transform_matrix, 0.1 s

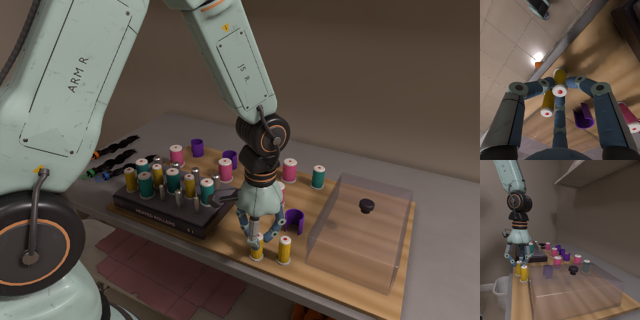R 285 -208 68, 0 0 -100, 100 7 0, 20, tips 0 -18 146, 16 9 146, -16 9 146. Base. Camera -234 -344 578, 81 27 -51, 32 -95 0
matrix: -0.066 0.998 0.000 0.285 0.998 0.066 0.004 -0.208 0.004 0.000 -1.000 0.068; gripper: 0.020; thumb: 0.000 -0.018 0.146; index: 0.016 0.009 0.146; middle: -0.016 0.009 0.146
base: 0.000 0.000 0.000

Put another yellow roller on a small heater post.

matrix: -0.066 0.998 0.000 0.285 0.998 0.066 0.004 -0.208 0.004 0.000 -1.000 0.069; gripper: 0.005; thumb: 0.000 -0.011 0.144; index: 0.009 0.005 0.143; middle: -0.008 0.004 0.143
